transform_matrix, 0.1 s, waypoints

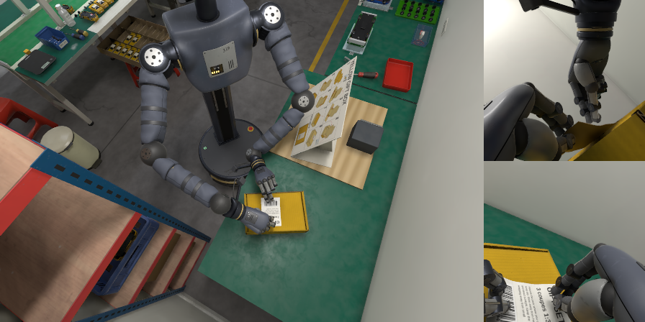R 698 -72 910, 14 42 -90, 79 49 36, 0, tips 15 41 124, 23 50 125, 6 50 125, -10 41 60, -21 40 54. L 623 -37 904, 93 -2 -36, -35 13 -93, 0, tips 14 -41 123, 24 -50 125, 5 -51 124, -10 -43 56, -22 -42 51. Base. Camera 816 -185 1815, -39 12 -91, 41 91 -6
right matrix: -0.594 0.792 0.140 0.698 0.760 0.495 0.422 -0.072 0.265 0.357 -0.896 0.910; gripper: 0.000; thumb: 0.015 0.041 0.124; index: 0.023 0.050 0.125; middle: 0.006 0.050 0.125; ring: -0.010 0.041 0.060; little: -0.021 0.040 0.054
left matrix: -0.070 -0.349 0.934 0.623 -0.991 0.133 -0.024 -0.037 -0.116 -0.927 -0.355 0.904; gripper: 0.000; thumb: 0.014 -0.041 0.123; index: 0.024 -0.050 0.125; middle: 0.005 -0.051 0.124; ring: -0.010 -0.043 0.056; little: -0.022 -0.042 0.051
base: 0.000 0.000 0.000

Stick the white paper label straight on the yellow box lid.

right matrix: -0.590 0.793 0.149 0.700 0.765 0.490 0.419 -0.069 0.259 0.361 -0.896 0.900; thumb: 0.015 0.044 0.123; index: 0.023 0.048 0.125; middle: 0.006 0.048 0.124; ring: -0.010 0.041 0.061; little: -0.020 0.040 0.055
left matrix: -0.071 -0.349 0.934 0.622 -0.991 0.135 -0.025 -0.038 -0.117 -0.927 -0.355 0.904; thumb: 0.016 -0.057 0.117; index: 0.021 -0.041 0.121; middle: 0.005 -0.041 0.118; ring: -0.010 -0.042 0.056; little: -0.021 -0.042 0.051
base: 0.000 0.000 -0.001
